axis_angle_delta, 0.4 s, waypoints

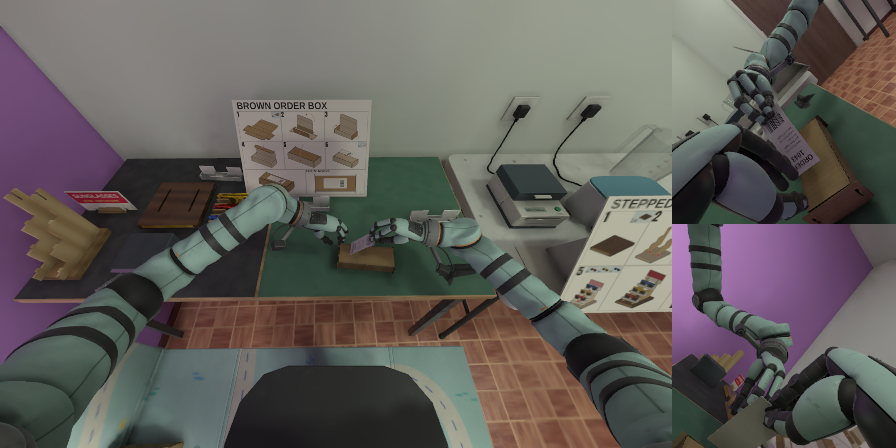R 462 -94 856, 9 78 -62, 15 61 78, 0, tips 13 33 104, 18 41 105, 4 43 105. L 475 4 821, 2 -24 -97, -8 97 -24, 12, tips 13 -27 105, 18 -52 105, 3 -52 105. Base. Head 0 45. Camera 153 -1 1339, 59 0 -81, 0 -100 0

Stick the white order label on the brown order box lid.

right position: 0.1 -0.5 -2.2; rotation: 0.55 -0.18 0.81 4.6; thumb: 0.1 0.7 -0.3; index: -0.1 -0.6 -0.2; middle: 0.0 -0.3 -0.2
left position: -0.2 -2.8 -1.2; gripper: 1.2; thumb: 0.0 0.0 0.0; index: 0.0 0.0 0.0; middle: 0.0 0.0 0.0
base: 0.0 0.0 -0.1
